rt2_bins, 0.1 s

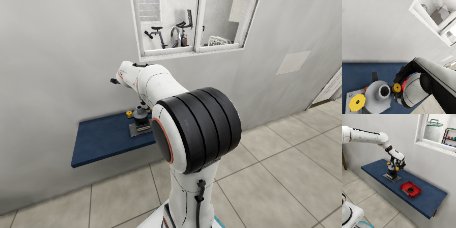R 574 -194 148, 1 -1 -100, 47 -88 1, 28, tips 13 41 176, 35 87 178, 11 93 179, -15 61 79, -31 60 72. Base. Camera 8 102 613, 60 -48 -64, -63 -78 0

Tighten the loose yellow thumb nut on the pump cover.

0 128 128 130 128 128 128 174 131 126 128 128 133 128 128 130 128 128 127 130 128 127 130 128 128 128
